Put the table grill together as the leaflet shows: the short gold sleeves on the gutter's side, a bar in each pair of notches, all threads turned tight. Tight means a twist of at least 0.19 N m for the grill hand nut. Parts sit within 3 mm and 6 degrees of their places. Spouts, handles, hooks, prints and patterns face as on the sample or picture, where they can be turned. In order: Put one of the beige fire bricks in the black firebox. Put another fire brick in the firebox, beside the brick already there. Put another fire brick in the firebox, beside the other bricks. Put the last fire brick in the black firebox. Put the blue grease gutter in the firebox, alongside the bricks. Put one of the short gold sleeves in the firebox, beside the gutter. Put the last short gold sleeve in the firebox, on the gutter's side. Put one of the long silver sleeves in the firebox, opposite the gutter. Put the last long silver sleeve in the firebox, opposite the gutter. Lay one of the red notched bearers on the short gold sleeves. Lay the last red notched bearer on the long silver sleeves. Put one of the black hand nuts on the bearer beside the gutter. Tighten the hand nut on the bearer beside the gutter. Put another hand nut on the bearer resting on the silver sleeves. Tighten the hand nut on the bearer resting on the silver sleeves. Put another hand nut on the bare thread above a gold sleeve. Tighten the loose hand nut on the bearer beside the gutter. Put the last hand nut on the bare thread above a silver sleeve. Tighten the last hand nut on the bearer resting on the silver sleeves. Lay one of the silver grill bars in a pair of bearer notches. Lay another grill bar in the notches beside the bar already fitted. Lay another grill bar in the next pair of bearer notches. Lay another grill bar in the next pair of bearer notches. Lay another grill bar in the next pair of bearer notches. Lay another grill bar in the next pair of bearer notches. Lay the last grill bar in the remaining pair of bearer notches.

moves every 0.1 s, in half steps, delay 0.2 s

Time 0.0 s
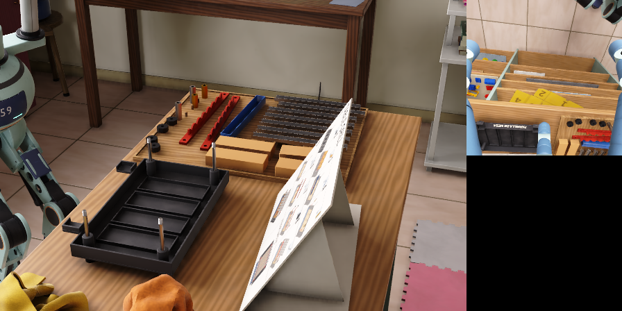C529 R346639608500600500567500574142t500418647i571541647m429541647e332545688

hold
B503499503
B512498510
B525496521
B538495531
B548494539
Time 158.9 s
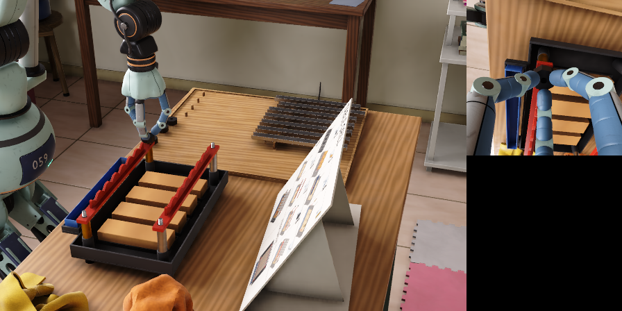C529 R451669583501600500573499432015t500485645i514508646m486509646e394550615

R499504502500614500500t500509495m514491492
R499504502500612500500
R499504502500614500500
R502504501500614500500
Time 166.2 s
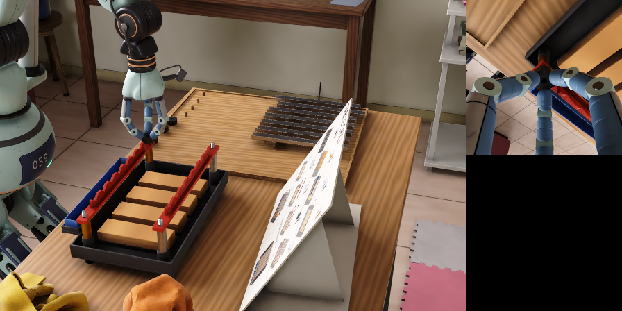C529 R451670583500600500488500401015t500486646i514507646m486509646e394550615

R500504500500612500500
R500504500500612500500t500506497i491495495
R500504500500612500500
R500504500500614500500
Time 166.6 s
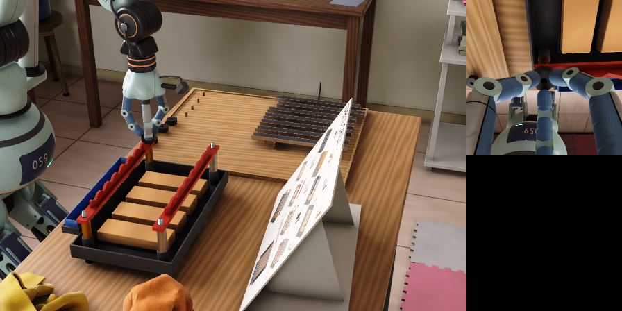C529 R451670583500600500418500442015t500486646i514507646m486509646e394550615

R500504500500604500500
R502504501500568500500
Rt500507497i489495495
Rm510494495
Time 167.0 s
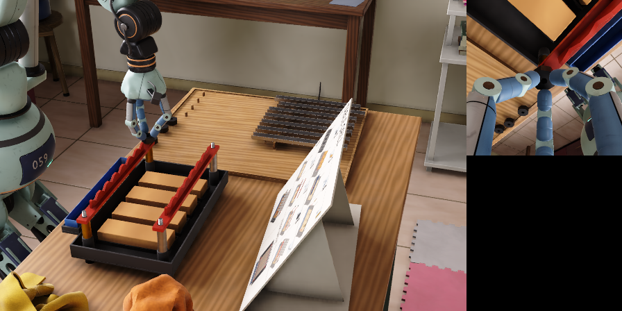C529 R451670583500600500402500519015t500485646i514507646m486509646e394550615

hold
hold
R500500500t500504498i493497496m506496497
R500496500500494500500t500497500i499501499m500499499
R500494500500454500500t500493501i504503501m496502501
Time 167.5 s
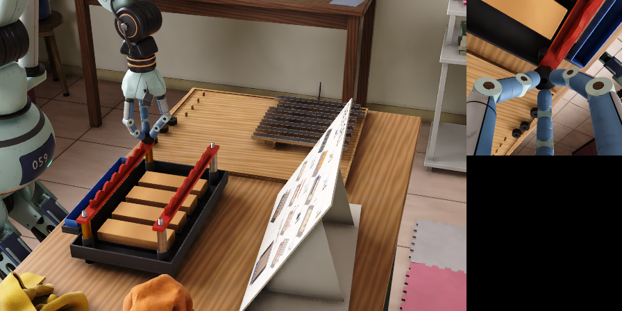C529 R451670583500600500404500530015t500486646i514507646m486509646e394550615

R502494501500412500500t500492501i505504501m495503501
R500498500500394500500t500495501
R500500500500388500500
R500500500500388500500m499500500
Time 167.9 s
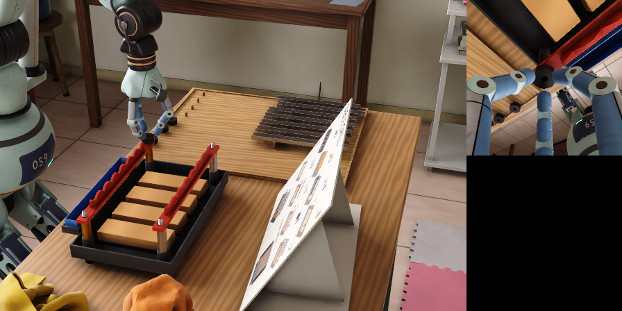C529 R451669583500600500400500497023t500480646i517510646m483510646e394550615

R500500500500388500500
R500500500500388500500
R500500500500390500500
R500500500500388500500
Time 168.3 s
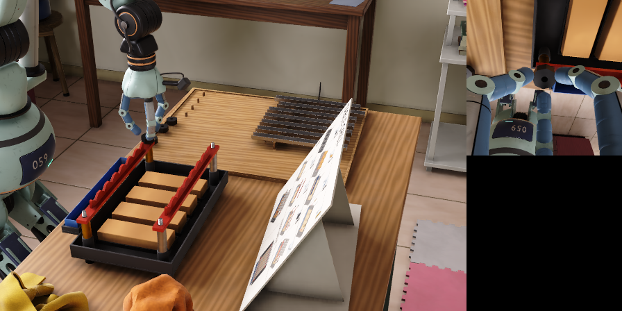C529 R451669583500600500443500418028t500478647i519511647m481511647e394550615

R500500500500388500500
R500500500500388500500
R500500500500390500500
R500500500499390502500
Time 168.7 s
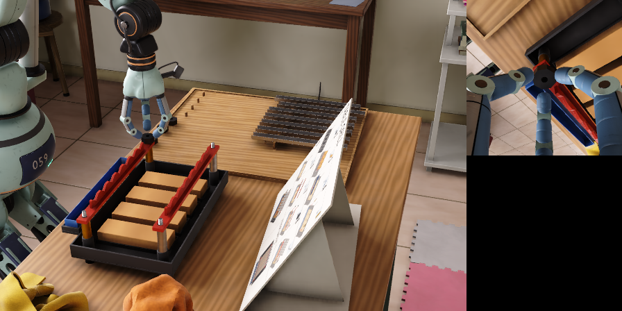C529 R451669583501600500523500403028t500478647i519511647m481511647e394550615

R500500500499390502500
R500500500500388500500
R500502500500388500500
R500500500500390500500
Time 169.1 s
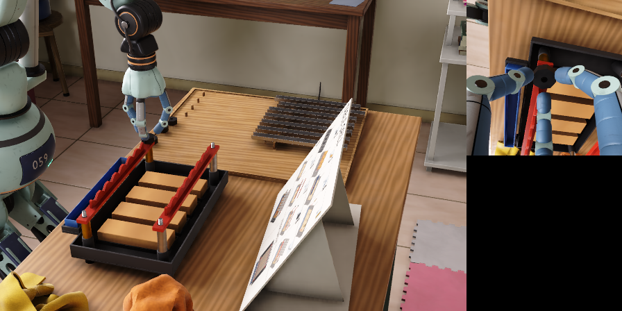C529 R451669583500600500588500452028t500478647i519511647m481511647e394550616

R500500500500390500500
R501500498500388500500
R500500500499390502500
R500500500499388502500
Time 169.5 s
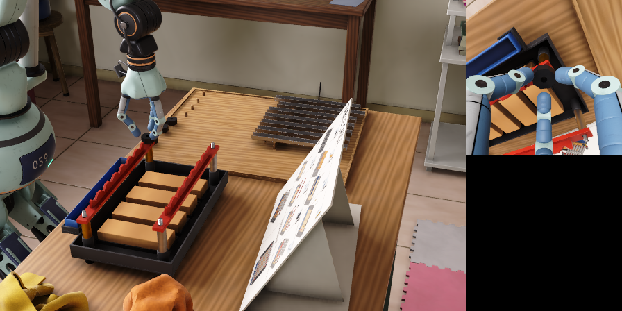C529 R451669583501600500597499523028t500478647i519511647m481511647e393550615

R500500500500388500500
R500500500500388500500
R500500500500390500500
R500500500500390500500
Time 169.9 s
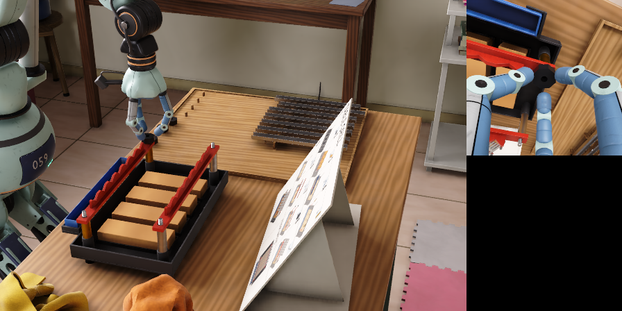C529 R451669583500600500539500592028t500478647i519511647m481511647e394550615

R500500500500390500500
R500500500500390500500
R500500500500396500500
R500500500500434500500
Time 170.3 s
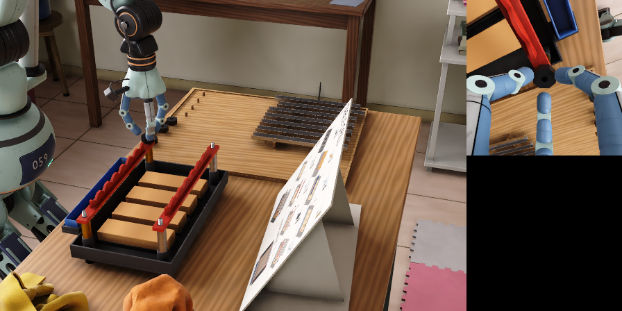C529 R451669583500600500458500591028t500478647i519511647m481511647e394550615

hold
hold
hold
R500506500t500505500i495497500m504498500
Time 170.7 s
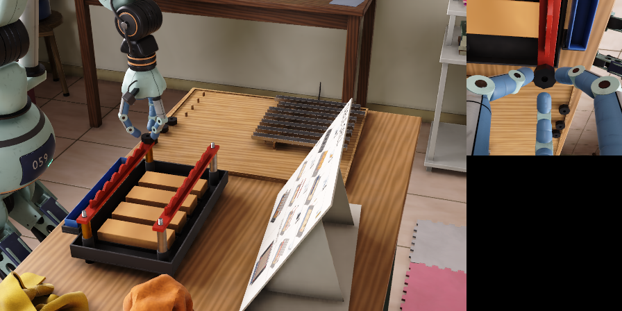C529 R451669583500600500427500568028t500478647i519511647m481511647e394550615

R500510500500508500500
R500508500500546500500t500505500m505498500
R500502500500588500500t500505497i493496496m507496496
R500502500500608500500i492496496
R500504500500612500500t500506498i492496497m507495497
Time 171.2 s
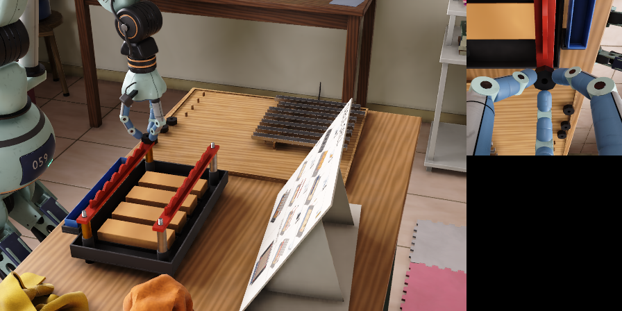C529 R451670583500600500437500578021t500482647i516509647m484510647e394550615

R500504500500614500500t500504499i492496497m507495497
R500504500500614500500t500505498i491496496m508495496
R500504500500614500500t500506497i490495495m509494495
R500504500500614500500t500507497i489495495m511494495
